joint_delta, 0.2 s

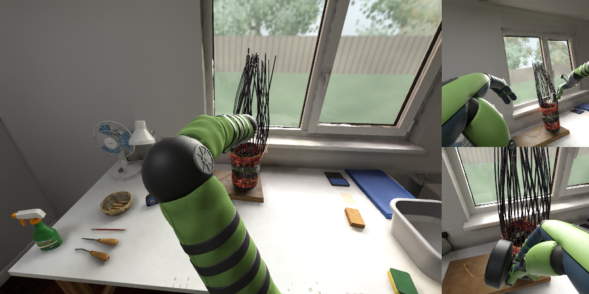R joints -50 45 -111 107 68 34 -1, 593 -559 411, 52 14 -84, 25 -97 -1, 0, tips 15 37 147, 15 55 143, 7 38 70. L joints 15 31 21 64 50 78 -66, 666 149 559, -15 -72 -68, -42 67 -61, 118, tips 15 27 141, 23 -110 144, 6 -110 144. Torso joints 580. Head -40 29. Camera 44 -59 840, 67 -56 -49, -64 -77 0

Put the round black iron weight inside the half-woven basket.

R524493446448486572613500t498525494i505468482m500500499 L501499500502500500499500 T501
